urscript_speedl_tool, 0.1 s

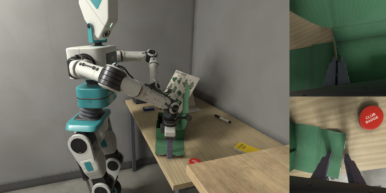R 111 545 822, 2 99 12, -13 12 -98, 41. L 172 542 1196, 46 89 -6, -14 0 -99, 2. Base. Camera 1342, -1 29 96, 100 2 0

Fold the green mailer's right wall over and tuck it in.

speedl(in_tool([-0.002, -0.040, 0.003, 0.00, 0.00, 0.00]), a=5) # right
rq_move(174) # right
speedl(in_tool([-0.001, 0.008, 0.000, 0.00, 0.00, 0.00]), a=5) # left
rq_move(254) # left
set_base([0.000, 0.000, 0.00])
